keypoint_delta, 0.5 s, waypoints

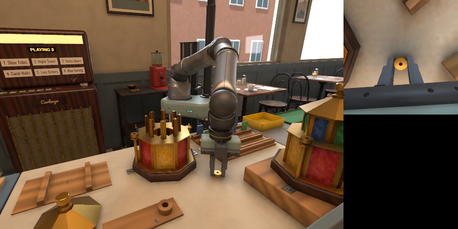R 139 354 479, 0 100 0, 99 0 -15, 22. Base. Camera 362, -1 32 95, 100 2 0

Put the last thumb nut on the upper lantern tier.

R496446506521501498477501505 B500500500
